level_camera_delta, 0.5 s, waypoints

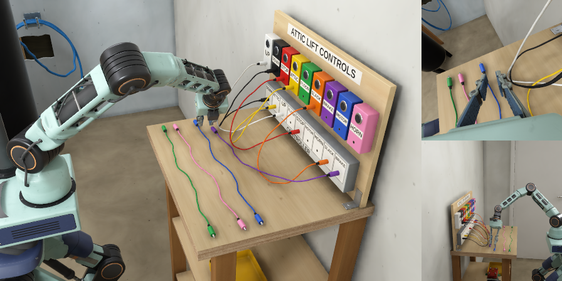R -18 776 1294, -12 79 60, 98 1 18, 25. Base. Camera 823, 0 55 83, 100 0 0

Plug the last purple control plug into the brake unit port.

R522499503500501499500 B500500500
